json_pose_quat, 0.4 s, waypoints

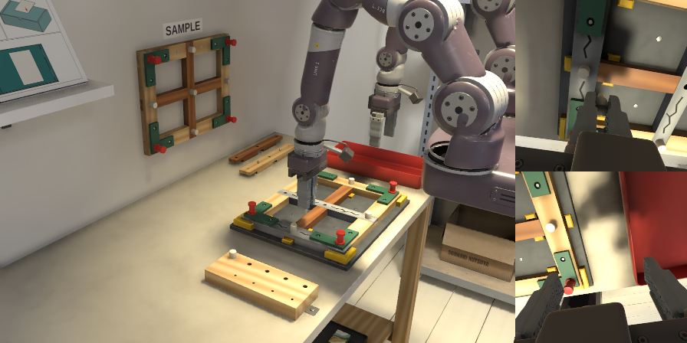R 356 -211 147, 0 0 -100, 0 -100 0, 94. L 387 161 92, -1 -1 -100, -1 -100 1, 14. Base. Camera -126 1135 647, 51 -76 -40, -83 -56 2
{"right": {"position": [0.356, -0.211, 0.147], "rotation": [0.001, -1.000, 0.000, 0.001], "gripper": 0.094}, "left": {"position": [0.387, 0.161, 0.092], "rotation": [0.005, 1.000, -0.004, -0.003], "gripper": 0.014}, "base": [0.000, 0.000, 0.000]}

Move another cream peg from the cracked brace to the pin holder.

{"right": {"rotation": [0.000, -1.000, 0.000, 0.001]}, "left": {"position": [0.368, 0.310, 0.074], "rotation": [0.001, 1.000, -0.004, -0.003], "gripper": 0.000}}
